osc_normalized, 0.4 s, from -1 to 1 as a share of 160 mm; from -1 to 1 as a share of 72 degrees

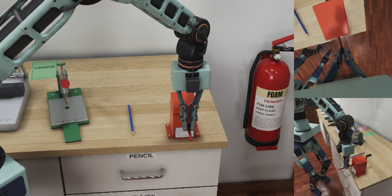R 561 -188 100, 0 -1 -100, 71 -71 1, 7. Camera -244 -752 804, 63 56 -54, 66 -75 -1

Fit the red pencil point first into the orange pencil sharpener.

[0.000, 0.001, 0.000, 0.000, 0.000, 0.000, 0.63]
